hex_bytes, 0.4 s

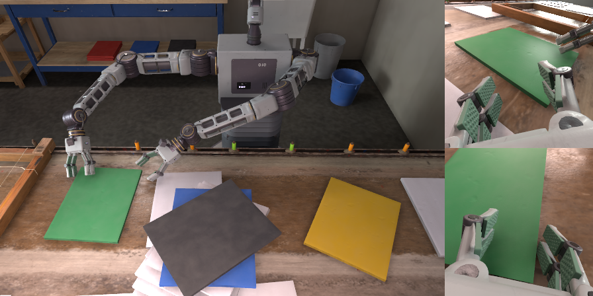R -598 961 860, 11 70 -71, -97 24 9, 72. L -320 938 850, -78 40 -48, -62 -36 70, 69. Camera 1000, -1 69 72, 100 1 0

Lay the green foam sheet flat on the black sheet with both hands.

7156837A479A80F8895F08058077EB8018007FF618
